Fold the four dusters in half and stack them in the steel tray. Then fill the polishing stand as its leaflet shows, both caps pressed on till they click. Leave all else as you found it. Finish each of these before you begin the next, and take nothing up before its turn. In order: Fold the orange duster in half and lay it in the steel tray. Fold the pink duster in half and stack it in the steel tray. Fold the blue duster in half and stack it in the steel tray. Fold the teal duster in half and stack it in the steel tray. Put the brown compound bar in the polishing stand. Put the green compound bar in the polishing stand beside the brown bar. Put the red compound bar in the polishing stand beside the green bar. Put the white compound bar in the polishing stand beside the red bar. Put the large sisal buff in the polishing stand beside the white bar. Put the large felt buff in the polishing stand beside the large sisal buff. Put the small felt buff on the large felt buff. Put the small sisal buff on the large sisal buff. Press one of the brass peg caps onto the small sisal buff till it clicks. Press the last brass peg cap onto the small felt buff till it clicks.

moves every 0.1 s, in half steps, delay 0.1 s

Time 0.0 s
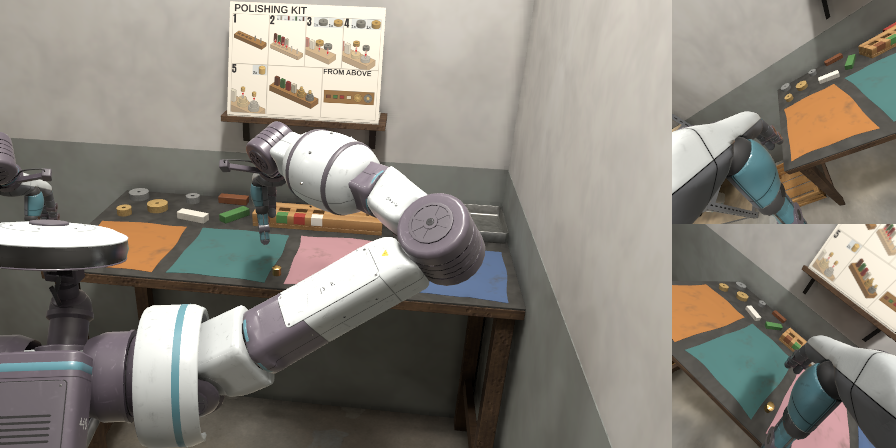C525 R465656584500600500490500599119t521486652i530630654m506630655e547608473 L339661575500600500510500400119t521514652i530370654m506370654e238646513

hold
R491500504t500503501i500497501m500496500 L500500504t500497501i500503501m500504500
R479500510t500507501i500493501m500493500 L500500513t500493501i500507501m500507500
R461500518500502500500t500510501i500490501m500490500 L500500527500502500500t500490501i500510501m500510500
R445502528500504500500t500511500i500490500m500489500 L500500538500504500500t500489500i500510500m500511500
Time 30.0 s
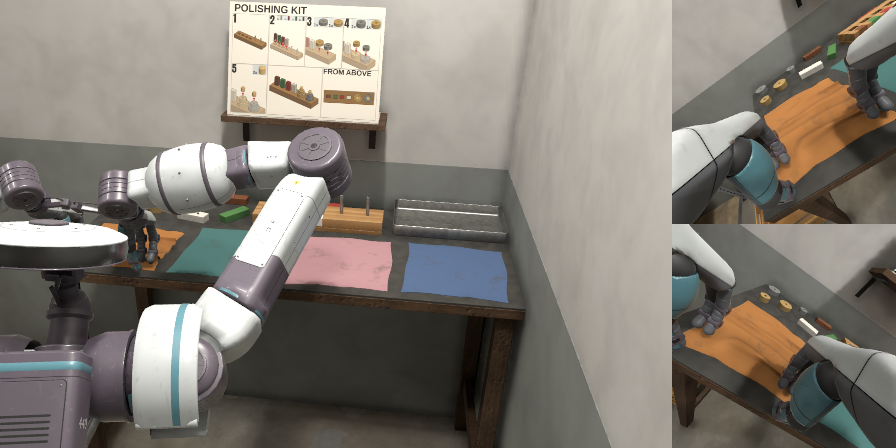C525 R387686592500600500511500599027t522535653i529582654m506582654e497608554 L342686600500600500488500401033t521470654i530417655m505416655e240663521

R501480516t500488500i500511500m500511500e502496496 L501484516t500510500i500489500m500490500
R502480523t500488500i500511500m500511500e501500498 L502484521t500511500i500489500m500489500
R502482530t500491500i500509500m500509500 L503486524i500492500
R503484533 L503486529
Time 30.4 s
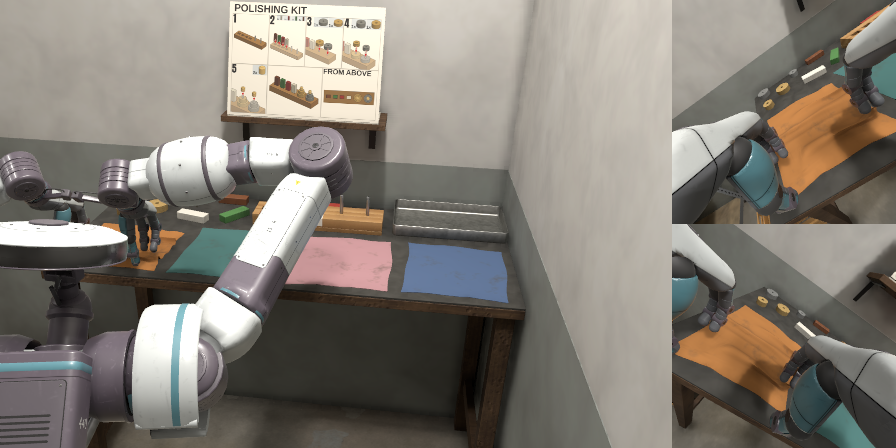C525 R387681596500600499511501599055t521520653i530596654m505595654e498607554 L342682603500600500488500401056t521480654i530403655m506403655e242661524

R502488535 L502490530e512490515
R503492533 L502494530
R505496534 L504496531
R505500534 L504500531
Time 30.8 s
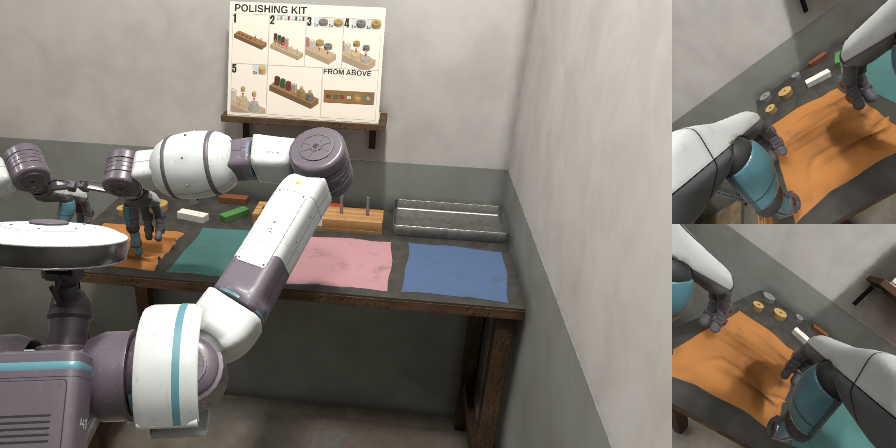C525 R388679603500600499511501599065t521515653i530601654m505601654e498607554 L343680610500600499488499401065t521485654i530399655m506399655e244660527

R504502536 L503502533
R501502537e499514511 L503504533
R503502538 L502504535
R505506539 L504504536
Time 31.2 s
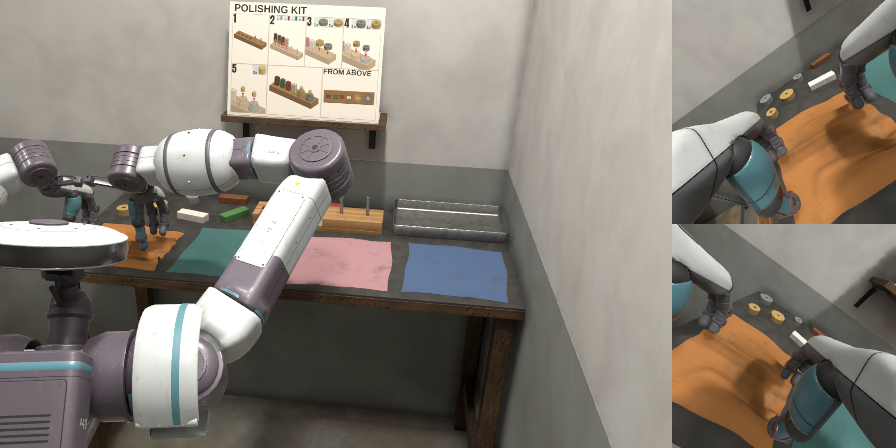C525 R389679611500600499511501599065t521515653i530601654m505601654e498609556 L344680617500600499488499401065t521485654i530399655m506399655e247660531

R503504538 L504504536
R503506533500500500500 L503504533e514498516
R503506529 L501506528e511496513
R503508524 L503506524500500500500e511498513
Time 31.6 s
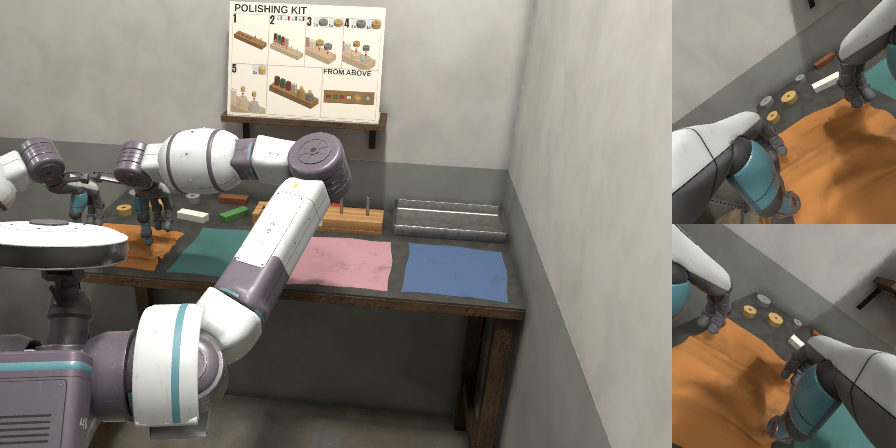C525 R390680619500600498511502599065t521515653i530601654m505601654e497611557 L344681624500600499488499401065t521485654i530399655m506399655e250661535

R502510519 L502510517
R501512512 L501512512
R501520507 L500518509
R501526507 L501522507
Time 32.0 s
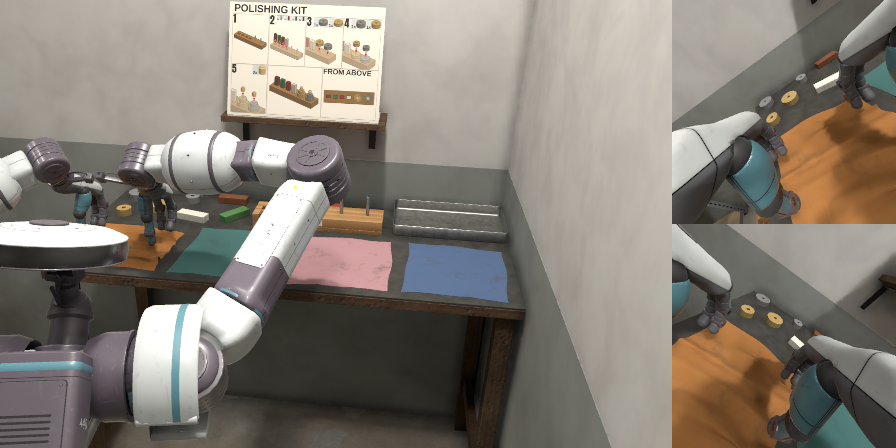C525 R390682623500600498511502599065t521515653i530601654m505601654e496613559 L345683628500600499488499401065t521485654i530399655m506399655e252661537

R500530504 L501528507
R499530502 L500526504
R499524502 L499520502
R500516500e503514508 L500512500
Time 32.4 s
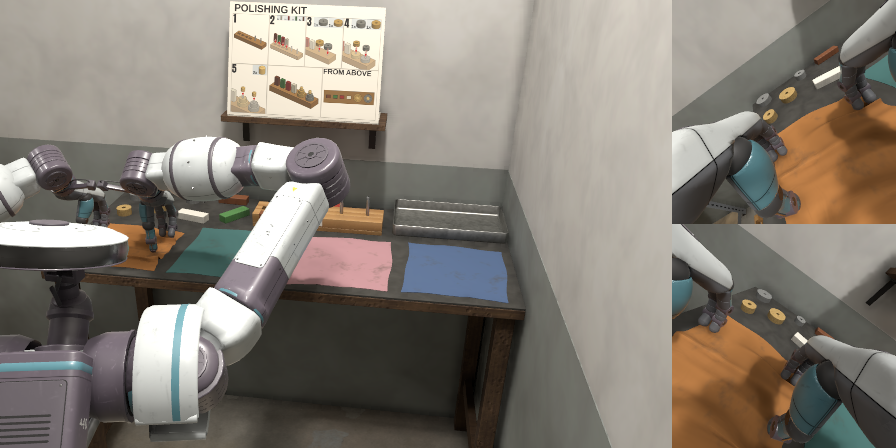C525 R390688624500600499511501599065t521515653i530601654m505601654e496615560 L345688630500600499488499401065t521485654i530399655m506399655e252664537

R501510498e504510505 L500508500
hold
Lm500500499
hold
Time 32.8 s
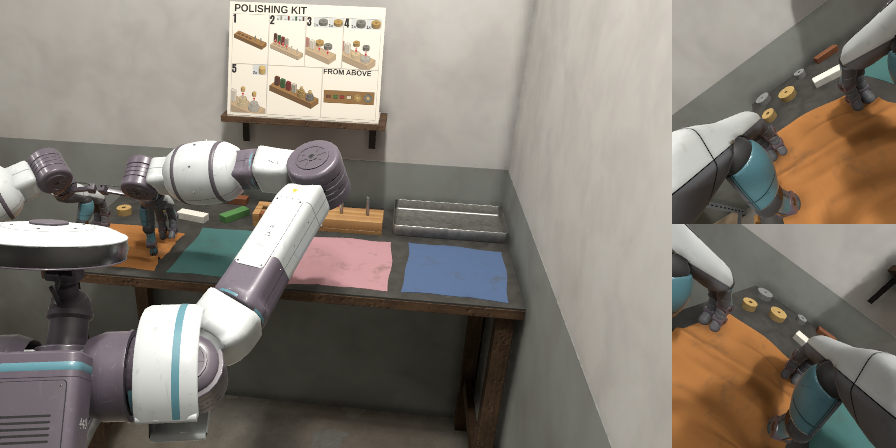C525 R390690624500600499511501599066t521515653i530601654m506602654e496616561 L345689630500600500488500401065t521485654i530399655m506399655e252664537

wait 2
R502500501t500504500i500498501m500499501 Lt501501500m500500501
R502494501t500506500i500495501m500495501 Lt501501499
R502486501i500495500m500495500
R500480500i500495500m500495500
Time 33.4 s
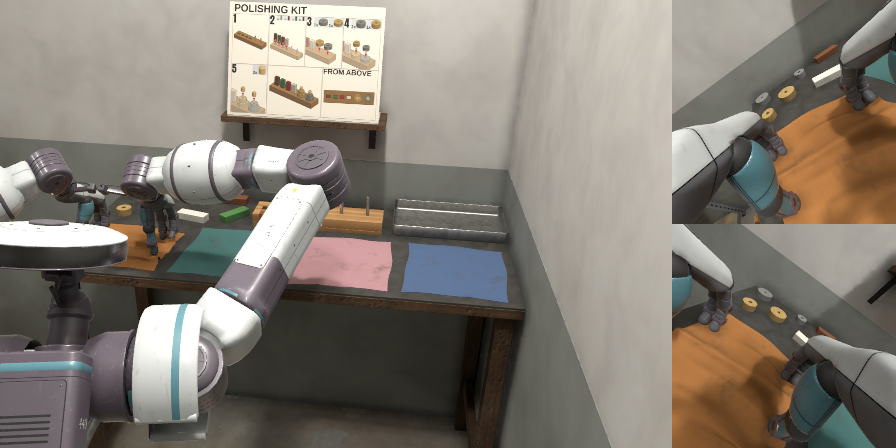C525 R391689624500600499511501599061t522518653i530600655m506600655e496616561 L345689630500600500488500401065t521485654i530399655m506399654e252664537

R500478500499500502500t501513498i500491499m500496499
R500480500t502527495i500483497m500492498
R500486500t500502500i500497500m500498500
R500492500t499489502i500507501m500501501
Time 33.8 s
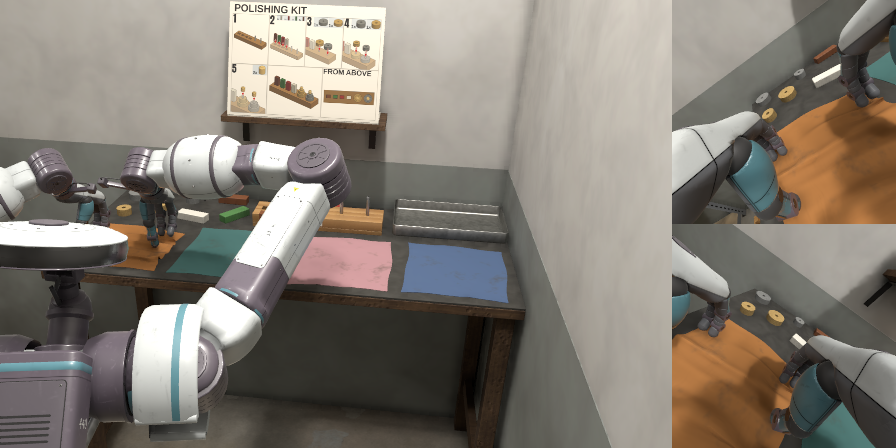C525 R391685624500600499511501599039t522532652i530588654m506594654e497614559 L345689630500600500488500401066t522486653i530399655m506399654e252664537

R498496495 Li501499500
R499500488
R498504490t500497500m500501500
R500510496
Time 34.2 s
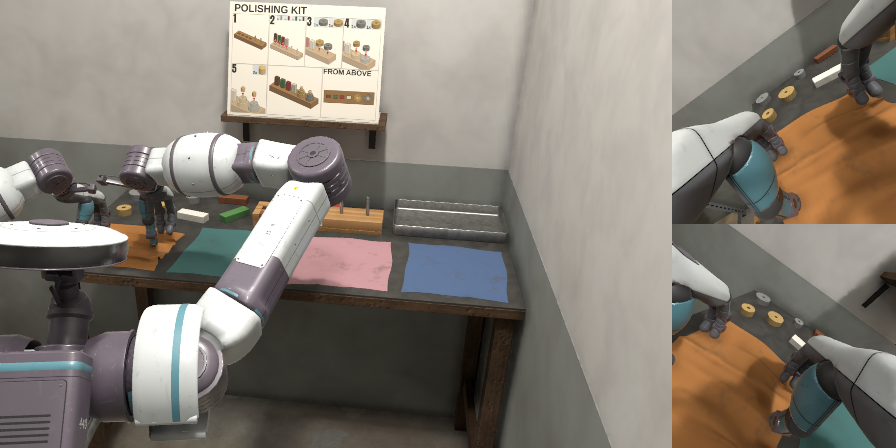C525 R391683622500600499511501599052t521522654i530595655m506594655e497614559 L345689630500600500488500401066t522486653i530399655m506399654e252664537

R499516497 Li499500500
R500520500
R500520500
R500520500e501514507
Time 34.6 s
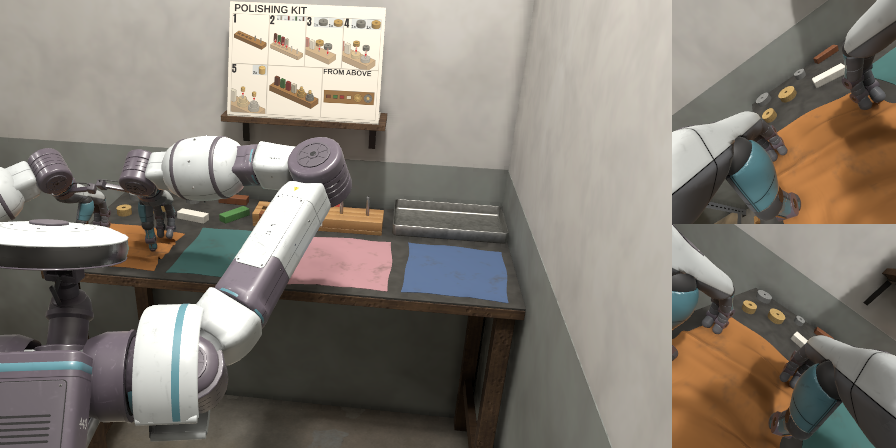C525 R391686621500600499511502599053t521521654i530595655m506595655e497614559 L345689630500600500488500401066t522486653i530399655m506399654e252664537

R500518500
R500516500
R500516500
R502514501497502501500
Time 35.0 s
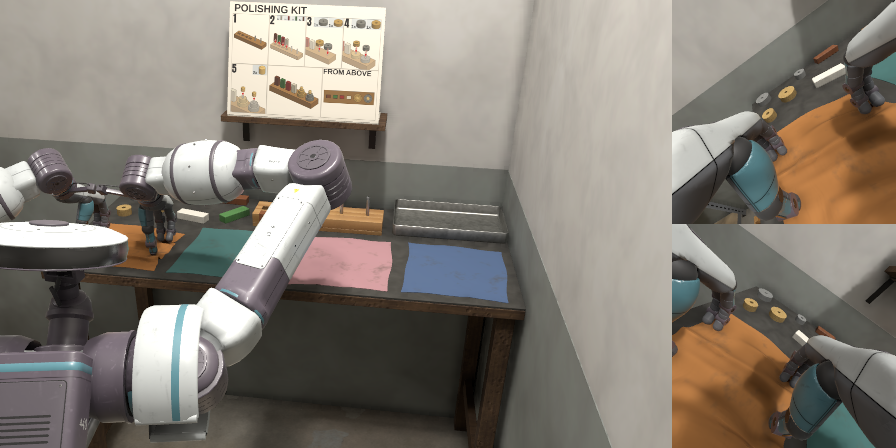C525 R390689621500600500511501599053t521521654i530595655m506594654e497616560 L345689630500600500488500401066t522486653i530399655m506399654e252665537

hold
Rm500502501
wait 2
R501506498t500505500i500496500m500497501 L499506497t500496500i500503500m500503500
R500506496t500508500i500493500m500494501 L498506495t500492501i500507500m500507500
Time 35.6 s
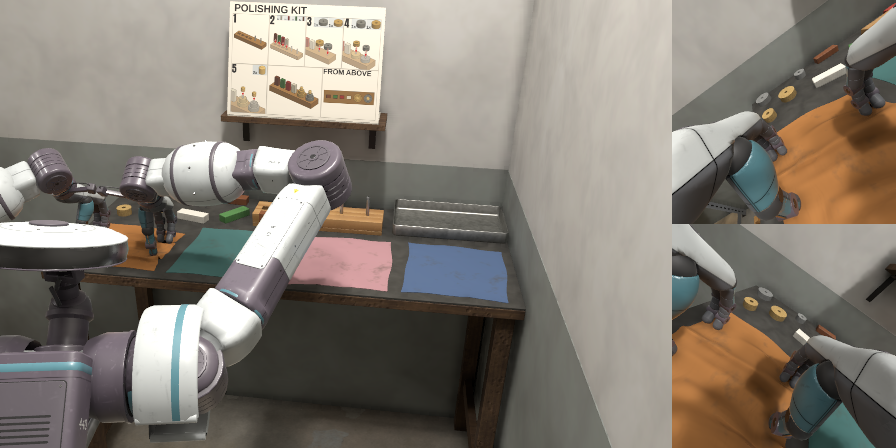C525 R390690621499600499511501599053t521521654i530595655m506594654e497616560 L345689630500600500488500401066t522486653i530399655m506399654e252665537

R499508493t500511500i500489500m500490500 L499506493t500489500i500510500m500507500
R500508491t500511500i500489500m500500499 L500506491t500489500i500511500m500500499
R501508489t501513497i500491498m500492498 L500506491t500490500i500511500m500498500
R500508491t502527491i500483494m500486496 L499506493t500491500i500512500
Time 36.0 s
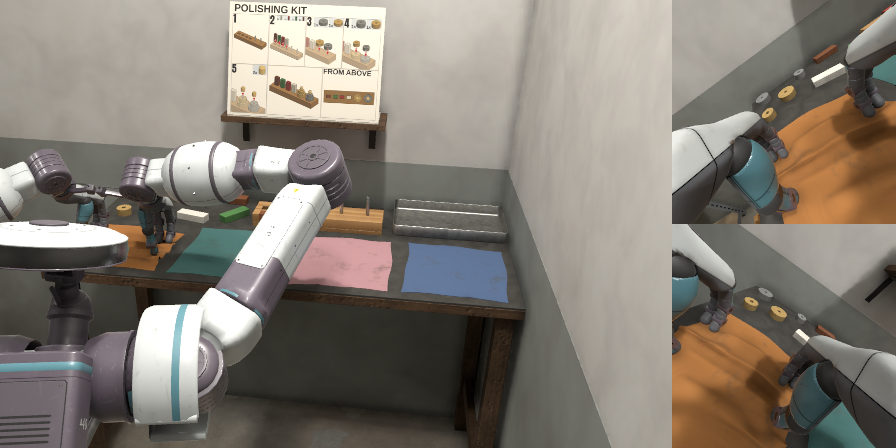C525 R390689620500600500511500599037t521531654i530584655m506593655e497616560 L345689629500600500488500401052t522476653i529408655m506401654e251665536

R499506493t504536486i499478492m500480496 L499506493t500491500i500501499
R499504493 L498506490t501489497i500512497m500507499
R498502495t502517493i500488496m500490498 L498506490t502476493i500522494m500514498
Rt502510497i500489497 L498506490t503468487i500529491m500518496e499496497
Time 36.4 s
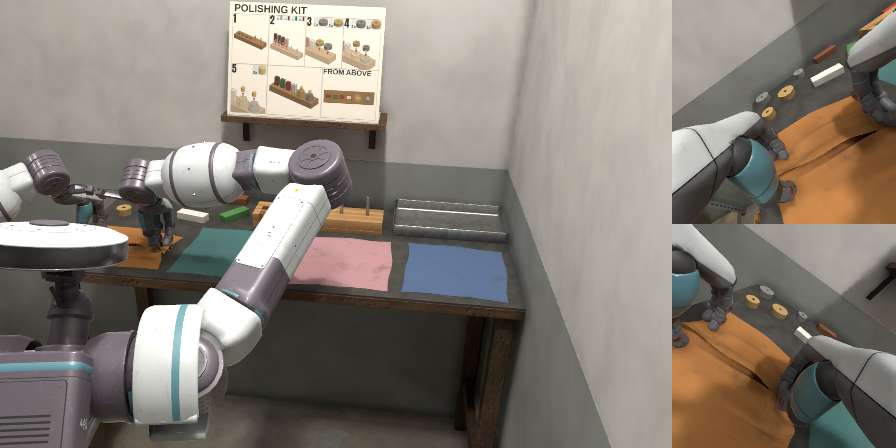C525 R390690618500600499511501599000t523557646i529570650m506576651e497616560 L345689627500600500488500401039t522465653i529412654m506399654e250665535

Rt501505499i500491498m500498501 L500504491t503473489i500521493m500514497e499494497
Rt501500501i500494499 L499500493t502483493i500514495m500510498e497496496
Rt500496503i500497500m500501502 L500500496t502482493i499515495m500506500e497496496
Rt499482506i500509503m500506503 Lt502482493i499517495m500505500e500500500
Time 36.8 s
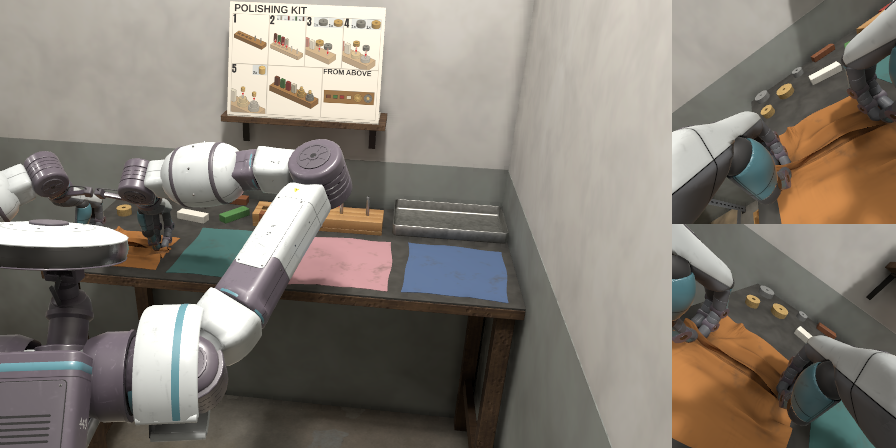C525 R390690618499600499511502599000t522556647i530569652m506573651e497615560 L345690625500600500488500401004t523447647i530429651m506418651e250664534

Rt499481505i500514503m500510504 Lt501485494i499516495
Ri500516503m500510503 Lt501490497i500514496m500501501
Rt500492501i500515502m499510503 Lt500495499i500510498m500499502
Ri500511501m499508502 L499502502t500501501i500506499m500497502
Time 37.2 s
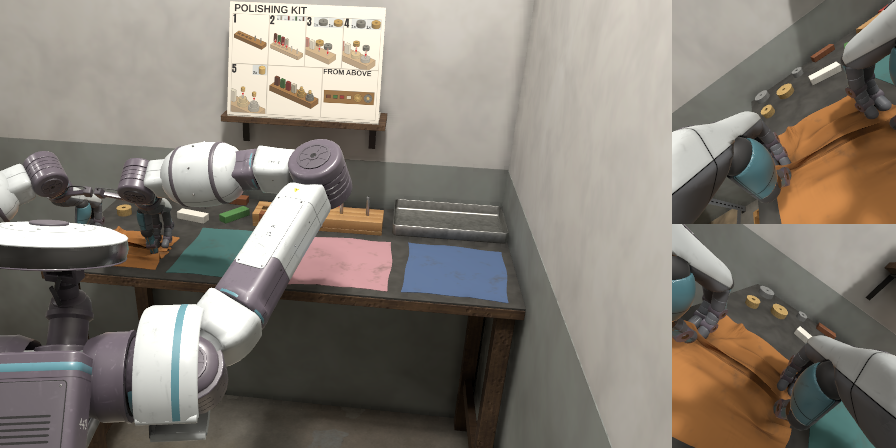C525 R390690618499600499511501599019t521538653i530578654m506578654e497615560 L345690625500600499488499401001t523447648i529429653m506422651e249664534

R499502502i500508501m499507502 Lt500501501
Ri500505501 Lm500499501
Ri500502501 Li500505499
Ri500499500m500503501 Lt500498500
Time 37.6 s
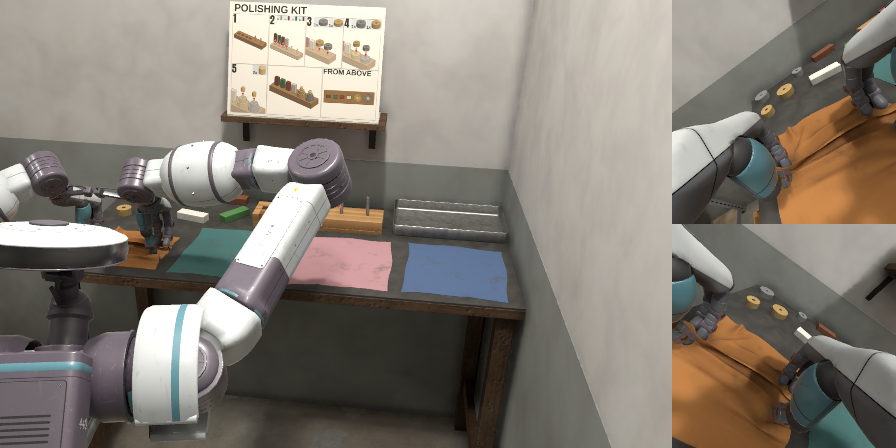C525 R390689618499600499511501599030t521535653i530587655m505583655e497615560 L344690625500600499488499401004t522450650i529431653m506420653e249664534

Ri500498500m500502501
Ri500497500m500501501 Lt500498500i500503499
R502504501i500496500 Lt500499500
R501504498i500496500m500501501 Lt501493498i500507498m500502500
R500506496i500496499m500500501 Lt502486495i500511496m500505499
R500506496
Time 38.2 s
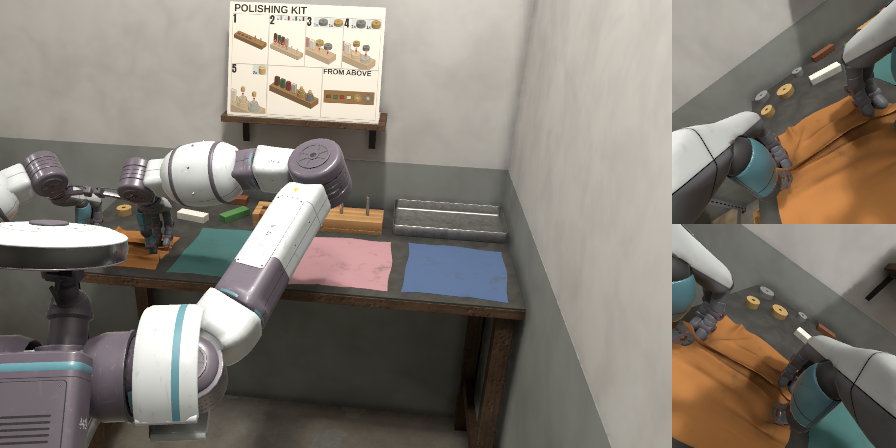C525 R390689618499600499511501599028t521535653i530583655m506583655e497615559 L344689625500600499488499401004t522451651i530432654m506420653e249664534

R499506493m500498500 Lt502486495i499512496
R500508491 Lm500502499
R500508491m501496499 Lt502486495
R499508493m501495498 Lt502485495i500513495m500502500
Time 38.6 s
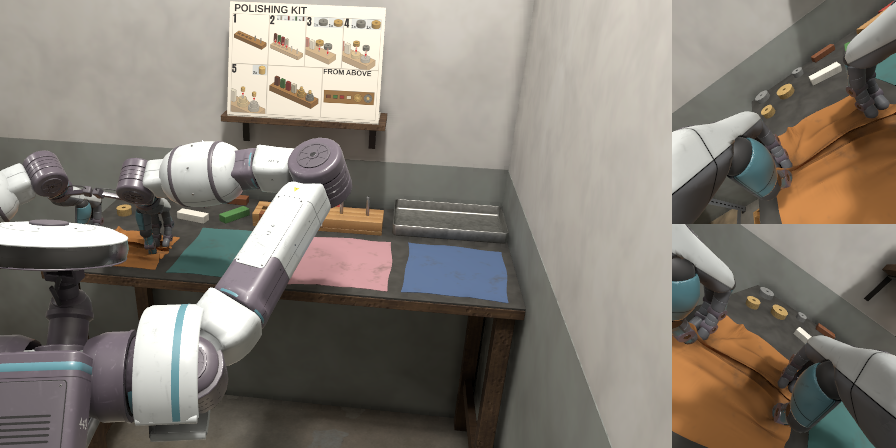C525 R390689617500600499511501599028t521535653i530581655m505585656e497614559 L344689625500600499488499401001t522450651i529432654m506425652e249664534

R499508493m500494498 L500504500
Rm500494498 Lt502484495
Rm500494499 Lt502484494
R501504498 Li499514495m500502499
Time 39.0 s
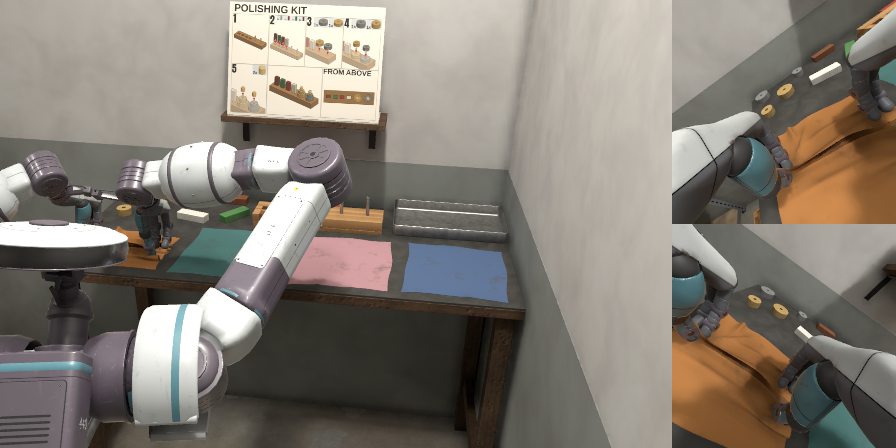C525 R390690616500600499511501599026t521535653i530581655m506582654e497614559 L344689625500600499489500401000t522450651i530432654m506426653e249664534

Ri500499500 Lt502484494
hold
Rm500501500
Lt502483494
Ri500498500
Rm500502501
Li500515495
Li500515494m500502500
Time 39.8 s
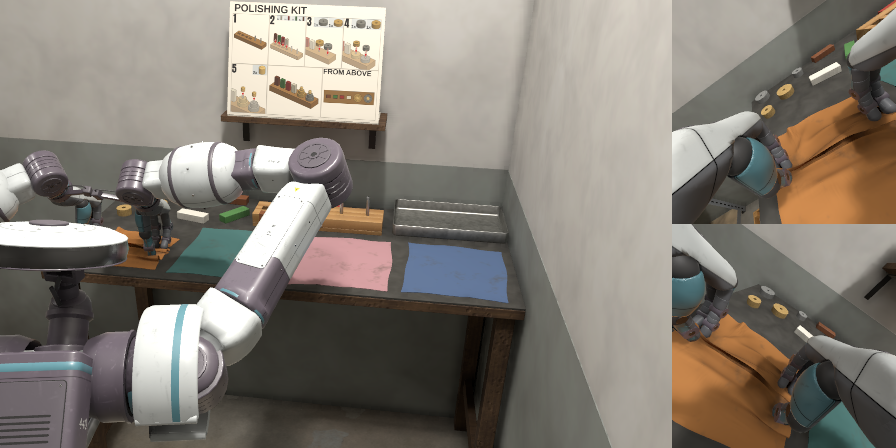C525 R390689615499600499511501599025t521535653i530581655m506579654e497614559 L344689625500600500488500401000t521450652i529432655m506427652e249664534

hold
Ri500497499m500502500 Li500515494
Lt502482493
hold
Rm499502501
Li498515494
hold
Ri501500500m500502501
Ri500501500
hold
Ri500501500
Rm500503501
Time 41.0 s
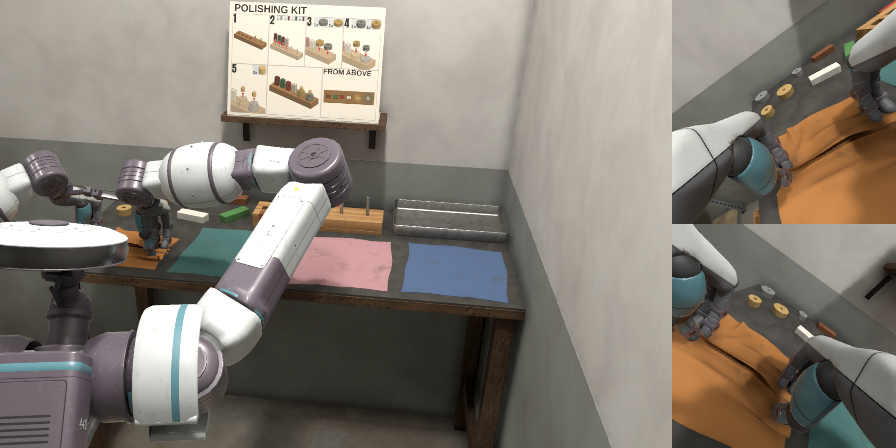C525 R390690615499600499511501599024t521535653i530580654m506580654e497614559 L345689625500600499488499401000t521450652i529433655m506428653e249664534

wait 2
Rt502517499i500487498m500487498
Rt503521497i500484496
Rt502519497i500484495m500486497
Rt502514496i499486495m501491497
Rt501508498
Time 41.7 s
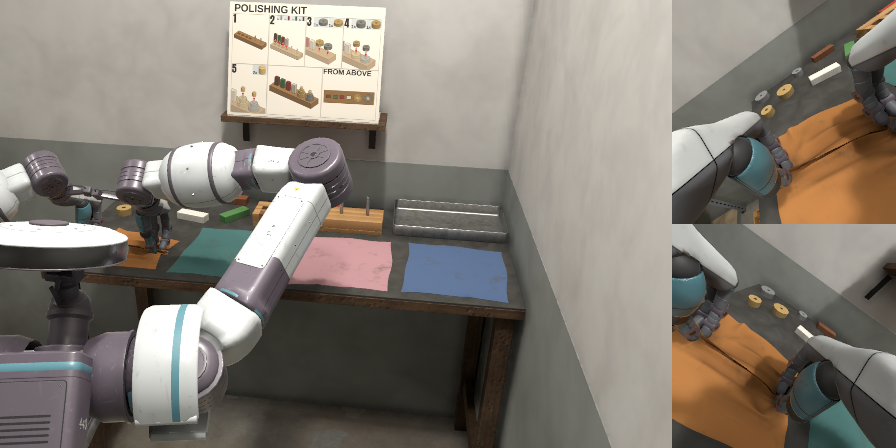C525 R390689615499600499511501599000t524550652i530567651m506568652e497614559 L345689625500600499488499401000t521450652i529432655m506428653e249664534

Rt501507498
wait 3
R500504500 L499502502
R500502500 L499500502
R500496500 L500496500
R501492503 L500490500
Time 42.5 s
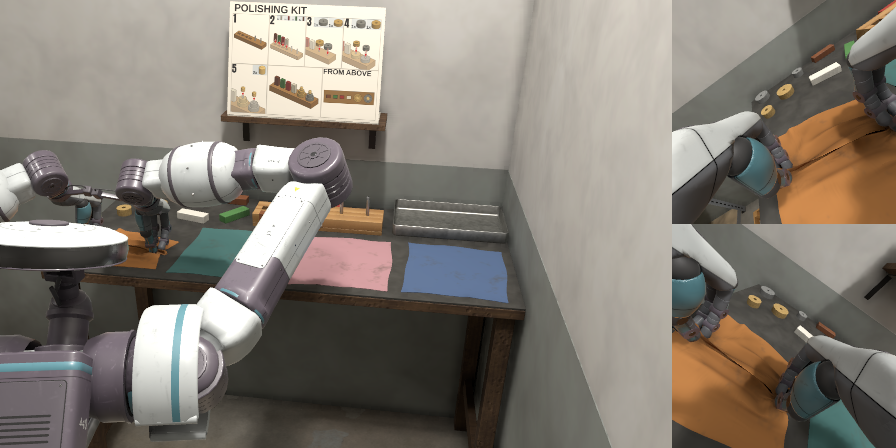C525 R390689615499600499511502599000t523550652i530565651m507565651e497614559 L345689625500600499488499401000t521450652i529432655m506428653e250664534

R499488502501500498500 L500486500
R500484500 L500484500
R500482500 L501482498
R502482501502500501500 L501482498502500501500
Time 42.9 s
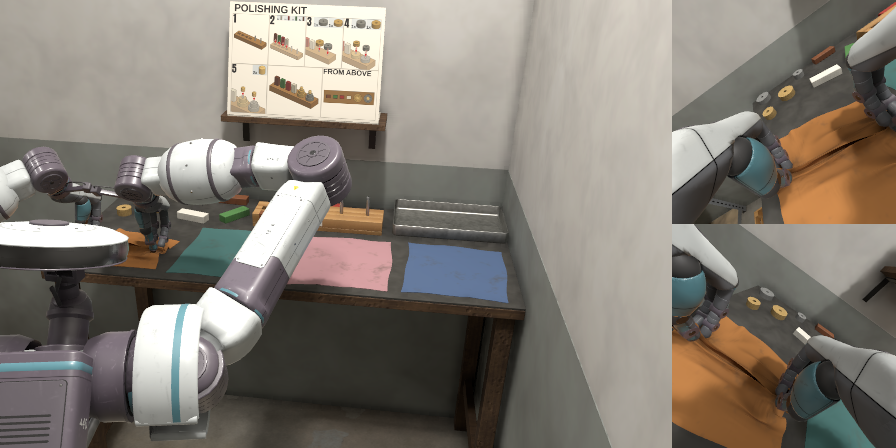C525 R390687615500600499511501599000t522550652i530564651m507564651e497613558 L344687625500600499488499401000t521450652i529432655m506428653e250663535

R500486500 L501486498
R500488500 L500488500
R499492502 L500492500
R499494502 L500494500
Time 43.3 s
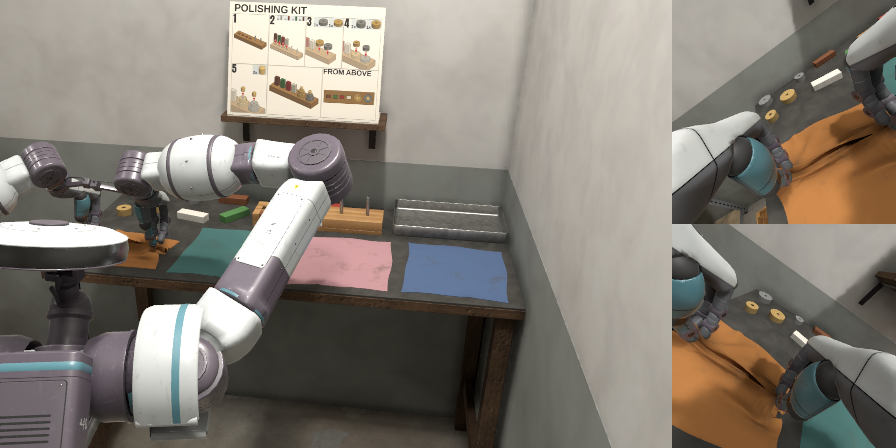C525 R390683616500600500511500599000t522550652i530564651m507563650e497611557 L345683624500600500488500401000t521450652i529432655m506428653e250662535

hold
hold
hold
Rt499493501i500509504m499510504 L500500500
Rt499489501i500514504m499513504
